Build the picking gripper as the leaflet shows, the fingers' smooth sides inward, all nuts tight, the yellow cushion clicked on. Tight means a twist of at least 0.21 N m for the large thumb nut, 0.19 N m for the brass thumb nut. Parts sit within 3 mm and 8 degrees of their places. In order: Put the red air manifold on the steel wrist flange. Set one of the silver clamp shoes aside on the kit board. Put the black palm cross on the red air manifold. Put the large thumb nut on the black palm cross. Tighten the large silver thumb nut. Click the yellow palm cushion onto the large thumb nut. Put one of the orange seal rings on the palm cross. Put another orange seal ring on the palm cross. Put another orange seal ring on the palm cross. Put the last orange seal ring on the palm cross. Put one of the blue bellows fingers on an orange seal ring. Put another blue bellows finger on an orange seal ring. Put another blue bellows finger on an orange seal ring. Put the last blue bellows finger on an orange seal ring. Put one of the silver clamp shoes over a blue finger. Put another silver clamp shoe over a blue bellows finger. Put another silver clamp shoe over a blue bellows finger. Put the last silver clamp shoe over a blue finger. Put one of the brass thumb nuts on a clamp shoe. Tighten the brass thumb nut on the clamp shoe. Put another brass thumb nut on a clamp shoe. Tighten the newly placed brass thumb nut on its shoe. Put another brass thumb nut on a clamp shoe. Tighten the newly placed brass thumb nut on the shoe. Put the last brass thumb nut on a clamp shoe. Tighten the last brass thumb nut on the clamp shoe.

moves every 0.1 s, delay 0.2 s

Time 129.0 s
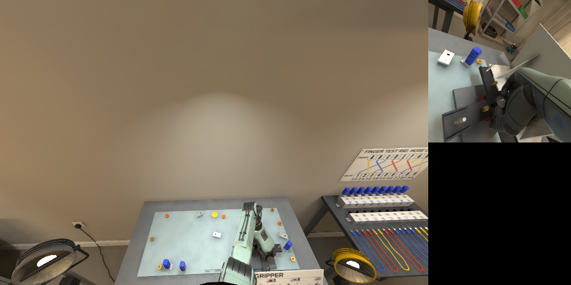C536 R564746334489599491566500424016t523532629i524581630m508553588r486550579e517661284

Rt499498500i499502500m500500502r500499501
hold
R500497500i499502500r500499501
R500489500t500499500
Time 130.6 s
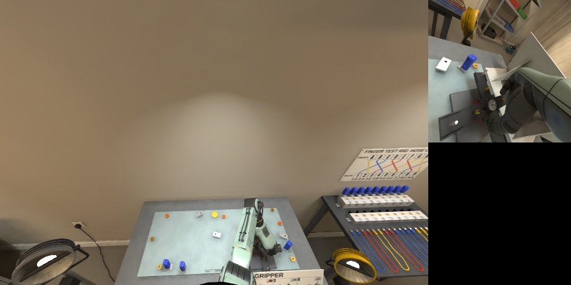C536 R564737334489599491565500424039t523518642i520600645m508553590r487549580e516663281

Rt497490499
Rt498496499
hold
Rt499503500i500496501
Rt500508501i500491502
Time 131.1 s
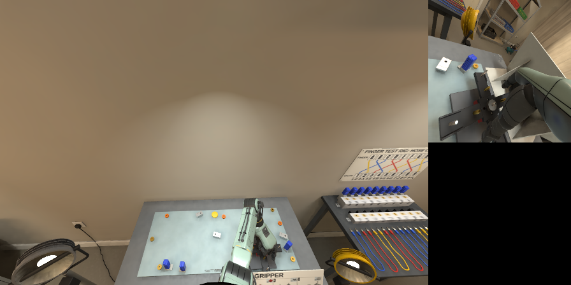C536 R564737334489599491565500424081t520489648i519625648m508553590r487549580e516663281

R499499500501498499500t500511501i500489501
R499499500502497499500t500510501i500489501
R500500499502496498500i500490500
R500500500502495497500t500504499i500490500
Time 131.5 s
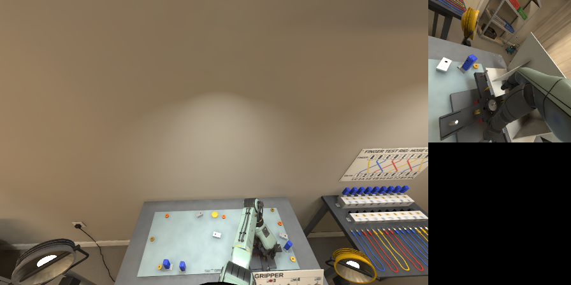C536 R564737334490599491566500425071t519494648i519616650m508553590r487549580e515663280

R500500500502494497500t500503498i500490499
R500500500503493497500t500507499i500490500
R499500500504493497500t500509500i500490500
R499500499504492497500t500510500i500489500
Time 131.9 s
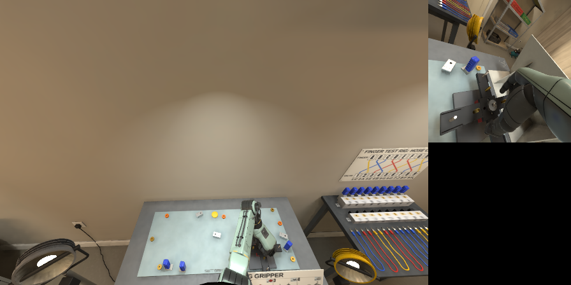C536 R564737334494600494572500430056t519503649i519602650m508553590r487549580e513665276

R500500499505491496500t500511500i500489500
R500500499505492496500t500510500i500495500
R500501500505492497500t500510500i500495500
R500501500504492497500t500510500
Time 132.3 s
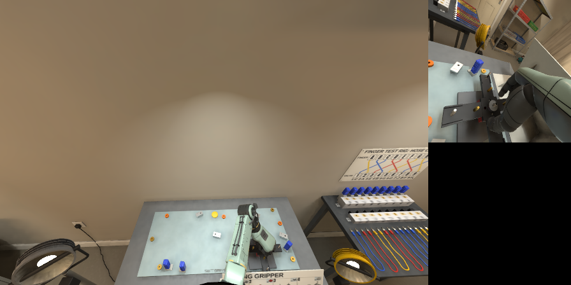C536 R564737334499600499580500440037t519515649i519589650m508553590r487549580e509668269

R500501500504492497500t500501500i500496500m500500499r500500499
R500502500505492497500t501504499i501492499m500500497r500500497
R500503499504493498500t500501500i500499500m499500500r500499500
R500504499503495498500i500501500r500500501
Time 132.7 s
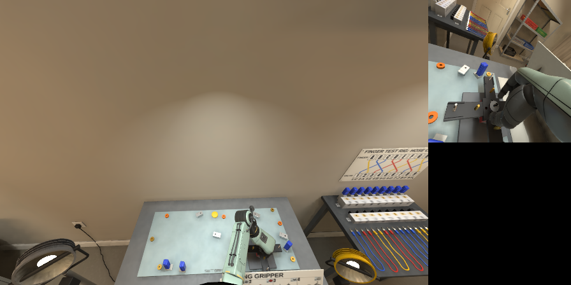C536 R565737334503600506587500450024t519525649i520584650m508553590r487549580e507670261

R500506499503496499500t500504500i500498500m500499500r500501500
R500508500t500502500i500502500m500500501r500500501
R500508500501499500500
R500506500
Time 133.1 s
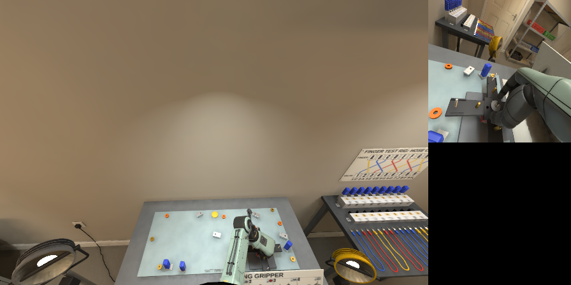C536 R565739334505599511591500458021t520527649i520582650m508553589r487549579e505671256

hold
hold
hold
hold
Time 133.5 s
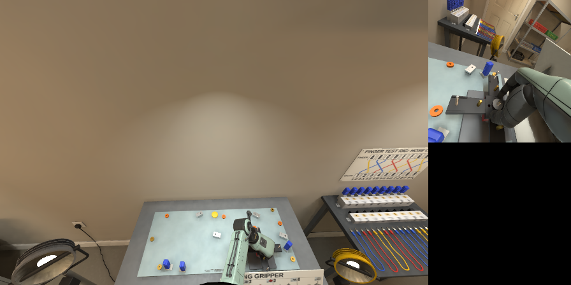C536 R565742334505599512591500459021t520528649i520584650m508553590r487548580e505671256

Rt500502500i500499500
Rt500505500i500496500
hold
Rt500504500i500496500
Rt500504500i500496500
Ri500496500
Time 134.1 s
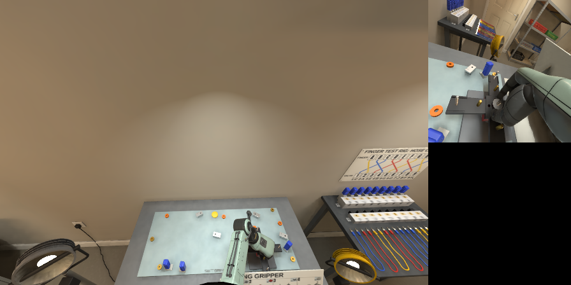C536 R565742334505599512591500459015t520533649i521580650m508553590r487548580e505671256

Rt499499500i500496500
Rt500502500i500499500
Rt501514496i502488496m500500497r500501498
Rt502525492i504478492m500499496r500500496
Rt503531489i505472489
Rm500500496r500500496
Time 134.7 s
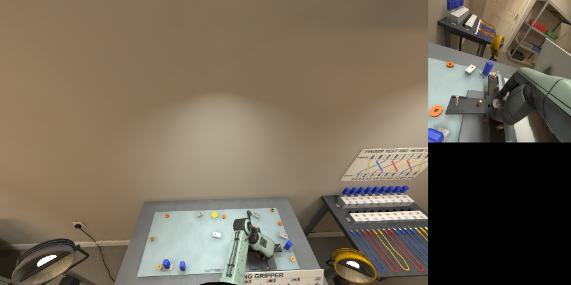C536 R565742334505599512591501458011t520534649i521576650m508553589r487548580e505671256

Rm500500496r500500497
Rm500500496r500500497
Rm500500496r500501497
R500499501500501500500
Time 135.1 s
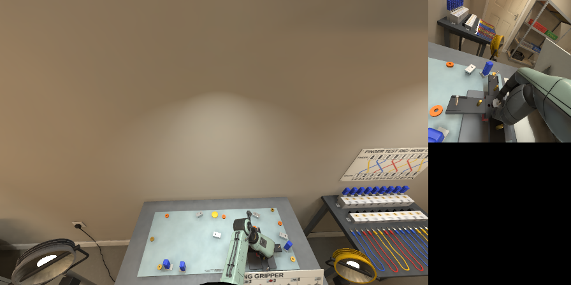C536 R565742334505599512591500458009t520536648i522576650m508552584r487548574e505671256

R500499501500506499500m500500496r500501497
R500500501500511499500
R500500501500513500500m500501497r500501497
R500499500500514501500
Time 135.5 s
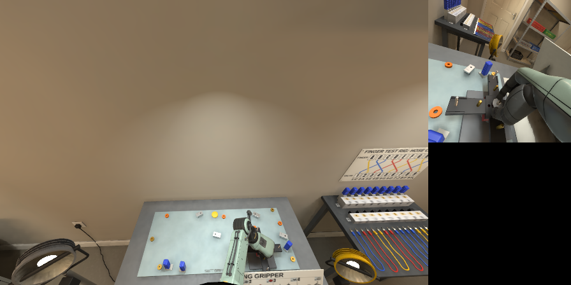C536 R565742334506599512589500455009t520536648i522576650m508552579r487549571e505671257

R500499500500514501500
R500500500500514500500t507529490m500501499r500501499
R500499499499514500500t509529490
R499499499499514500500
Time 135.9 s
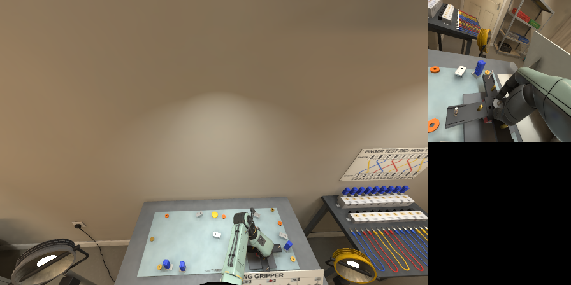C536 R565742334508599511578501437008t516537648i522576650m508553576r487550568e507669263

R499500500500514500500t512529489
R499500499500514500500
R499499499500514501500t515528490
R499499500499513501500
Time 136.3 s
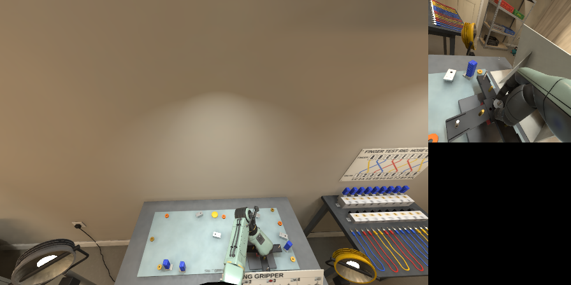C536 R565742334511599509563500423008t513537647i523575650m508554576r486551568e509667270

R499499500499508500500
Rt517529490
hold
hold
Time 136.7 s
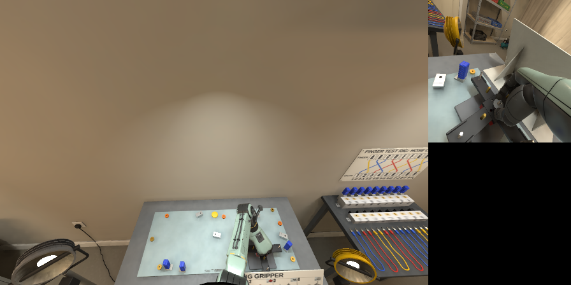C536 R565742334512599507550500413008t513537647i524575650m508554576r486551568e511665276

Rt518529489
hold
Rt519529489
hold
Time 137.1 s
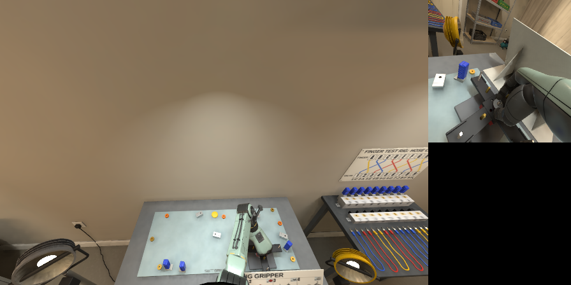C536 R565742334512599507550500413008t514537648i524575650m508554576r486551568e512665276

hold
hold
Rt519530489
hold
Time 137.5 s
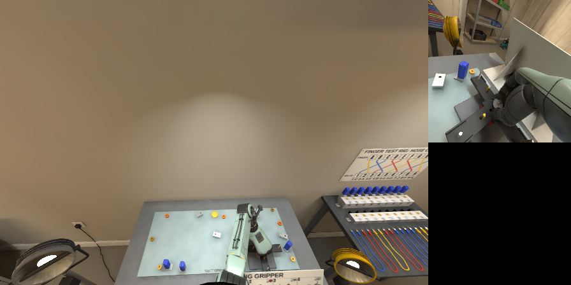C536 R565742334512599507550500413009t515537648i524575650m508554576r486551568e512665276

hold
Rt513522493i501480493
R501499500t503507499i500494499
Rt499500500i500501500
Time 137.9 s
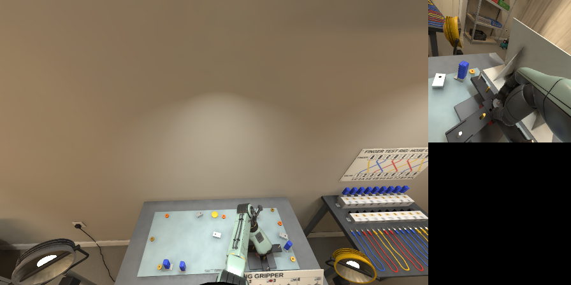C536 R565742334512599507550500413009t518536648i523575650m508554576r486551568e512665276

Rt500500499
Rt501500500
Rt501500500i500501500
Rt502497500i500503500
Rt503493500i499507500m500499505r500499504
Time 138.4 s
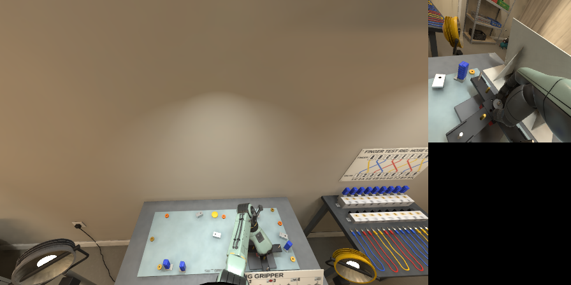C536 R565742334512599507549500413013t515534648i523578650m508554576r486551568e512665276

Rt504493500i498506500m500499507r500499506
Rt502497500i497503500m500500507r500499506
Rm500500507r500499506
Rm500499506r500499506
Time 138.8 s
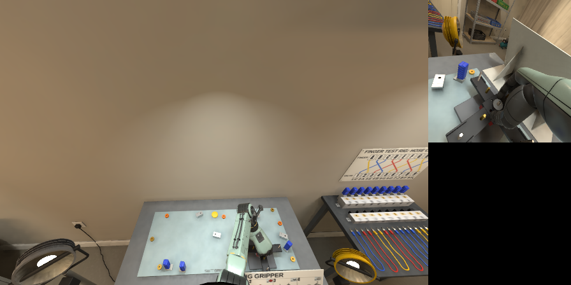C536 R565742334512599507549500413022t519527648i522584650m508553581r487550572e512665276

Rm500500503r500499505
Rm500500502
R500499500m500500502
R500494500
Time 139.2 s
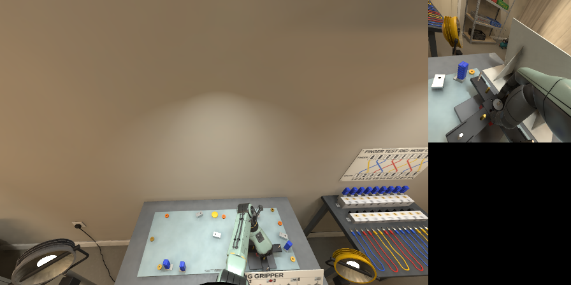C536 R565742334512599507549500413021t519528648i520584650m508553587r487549579e512665276

R500488500
R500483500
R500482500
R500489500
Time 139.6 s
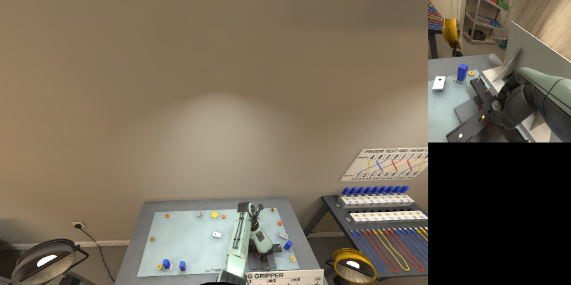C536 R565738334512599507549500413021t519528648i520584650m508552589r487549580e512666276

hold
hold
hold
R497493503500498500500t500498501i499502500
R493487505500495500500t500494501i499506500
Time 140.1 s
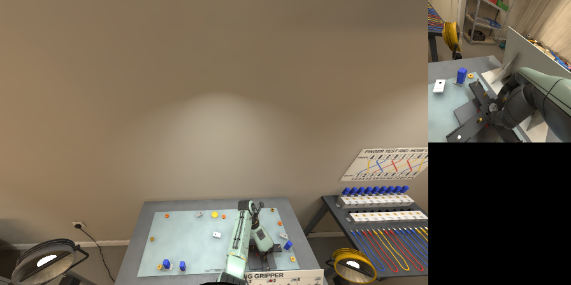C536 R565734334512599507549500413021t519528648i520584650m508552589r487549580e511666275

R489486509500491501500t500491500i499509500
R485490513499487501500t501492500i500508500
R481493517499484501500
R480495519499483501500t500498500
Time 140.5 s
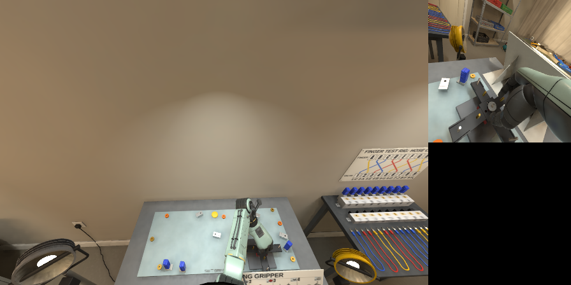C536 R562730337511599508556500417030t519523649i520590650m508552589r487549580e510666274

R479495519499482501500
R479496519500482501500
R479498518500482501500
R479499518499482501500
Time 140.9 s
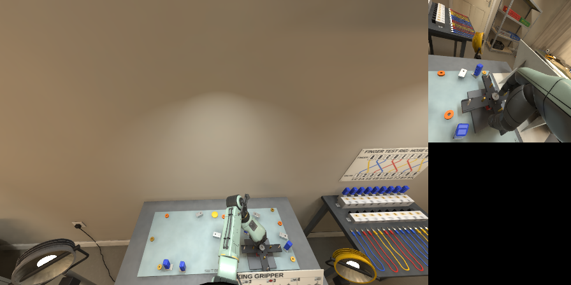C536 R553727345507599508575499434036t519518649i520594650m508552589r487549580e506667273

R479499519499482501500
R478499520499482501500
R478500519499482501500
R479500519499482501500
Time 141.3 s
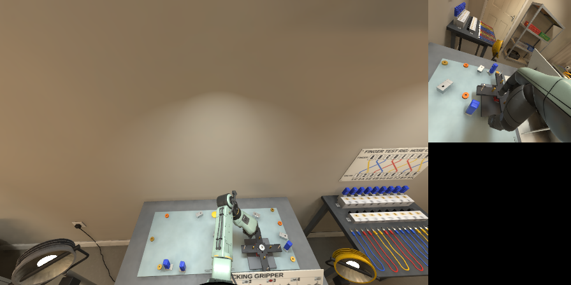C536 R544726353504600508590500457036t519518649i520594650m508552589r487549580e503667272

R479501518499482501500
R479501519500482501500
R479501519500482500500
R478501519499482500500
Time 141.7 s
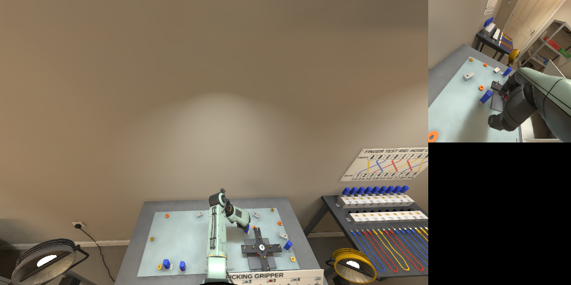C536 R534726362501600506599500483036t519518649i520594650m508552589r487549580e500667273

R479502519499482500500
R479503519499482500500
R479504519499482500500
R478504519500482501500
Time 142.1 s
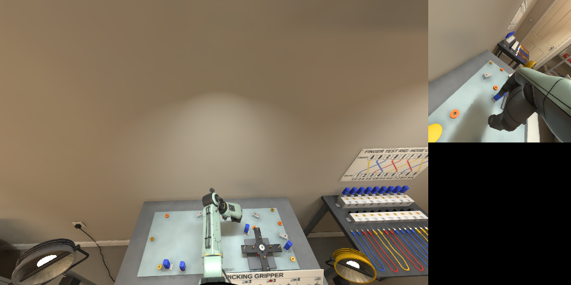C536 R525727370500600504599500511036t519518649i520594650m508552589r487549580e498667274

R478506519500483501500
R478508519499482500500
R479510519499482499500
R479513519500482500500
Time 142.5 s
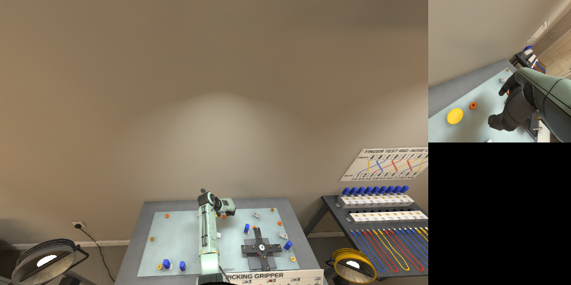C536 R515729378499600502593500537036t519518649i520594650m508552589r487549580e496666276

R478520519500482500500
R480527518500483500500
R485532514500488500500
R491535508500493500500
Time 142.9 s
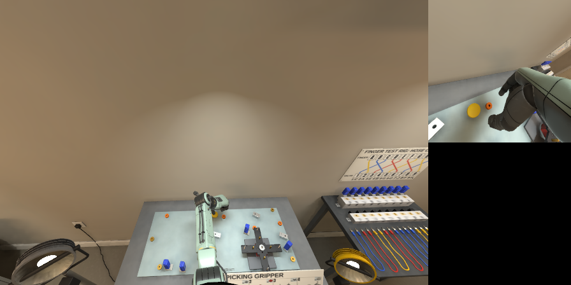C536 R505736387500600500579500562036t519518649i520594650m508552589r487549580e495664280

R496529503
R499521500501499501500
R501511499
hold
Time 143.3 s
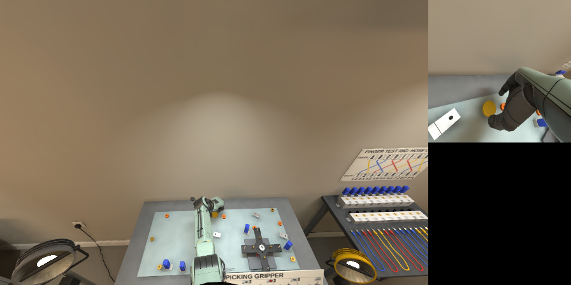C536 R501750391501600499570500571036t519518649i520595650m508552589r487549580e493661287

hold
hold
hold
hold
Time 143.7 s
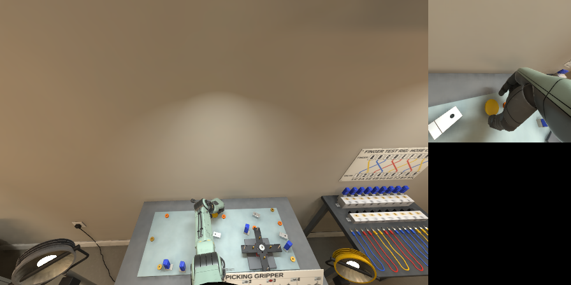C536 R501752391500600500570500572036t519518649i520595650m508552589r487549580e493660288

R500508500
R500516500
R500517500
R500513500
R500507501
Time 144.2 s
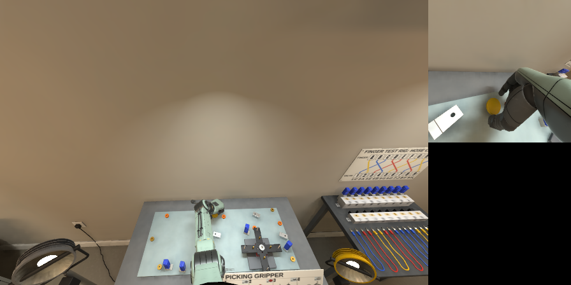C536 R501756391500600500570500572036t519518649i520595650m508552589r487549580e493659291

R500502500
hold
hold
hold
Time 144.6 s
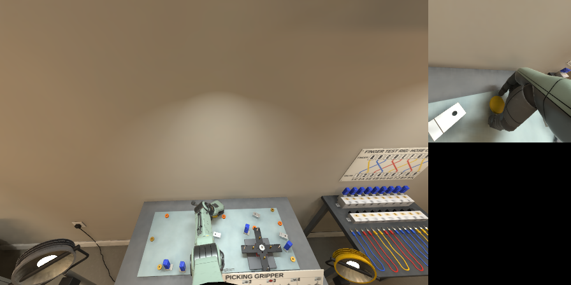C536 R501760391500600500570500572036t519518649i520595650m508552589r487549580e493657294

hold
hold
R500500499
hold
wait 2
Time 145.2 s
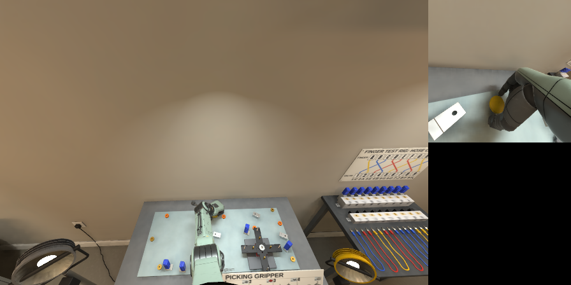C536 R501760391500600500570500572036t519518649i520594650m508552589r487549580e493657294

Rt500504500i500496500
Rt500506500i500495500
Ri500495500
Rt500504500i500494500
Rt500504500i500494500
Rt500504500i500494500
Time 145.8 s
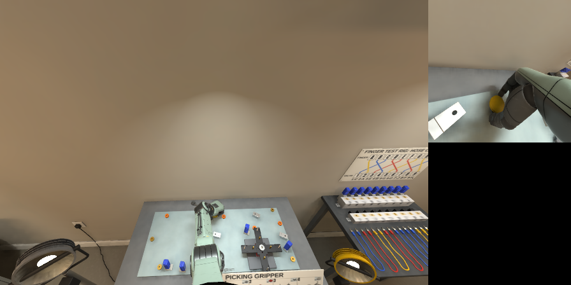C536 R501760391500600500570500572029t519523649i520590650m508552589r487549580e493658293

Rt500504500i500494500
Ri500496499
Rt501510498i501489498m500500498r500500498
R500501500t501517496i502483496m500500496r500500496
Rt502520495i503481495
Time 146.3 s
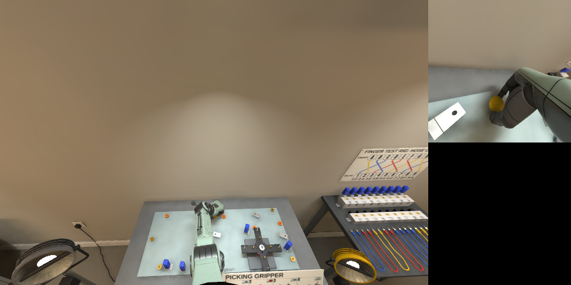C536 R501760391500600500570500572024t519526649i520584651m508552589r487549580e493658293

Rt501521495i503479495m500500496r500500496
Rm500500496r500500497
Rm500500496r500500497
Rt502520495m500500496r500501497
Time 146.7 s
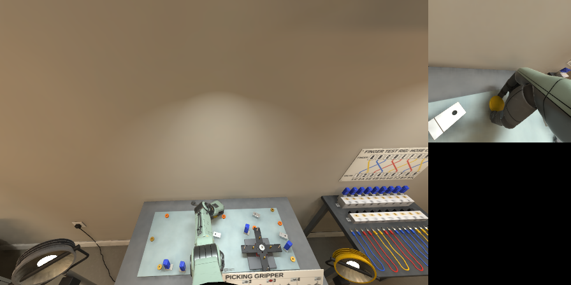C536 R501760391500600500570500572021t519527649i520583650m508553585r487549575e493657294

R500495500
R501487500m500500496r500501497
R502477499
R503470497m500501497r500501497
